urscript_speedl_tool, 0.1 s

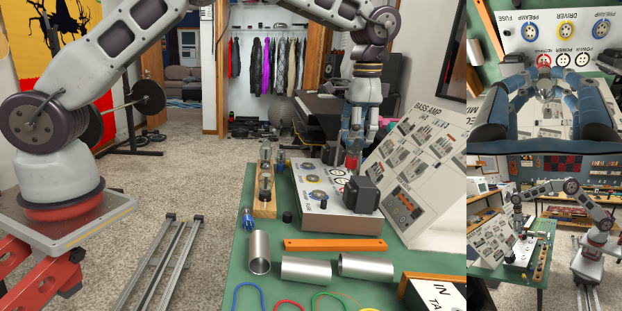R 303 189 652, 1 100 2, 12 -2 99, 19, tips 19 -17 146, 18 18 146, -18 19 146, -18 -18 146. Camera 391, 0 34 94, 100 -1 0

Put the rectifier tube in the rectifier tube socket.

speedl(in_tool([-0.008, -0.002, -0.002, 0.00, 0.00, 0.00]), a=5)
rq_move(247)
set_thumb([0.000, 0.000, 0.000])
set_index([0.000, 0.000, 0.000])
set_middle([0.000, 0.000, 0.000])
set_ring([0.000, 0.000, 0.000])
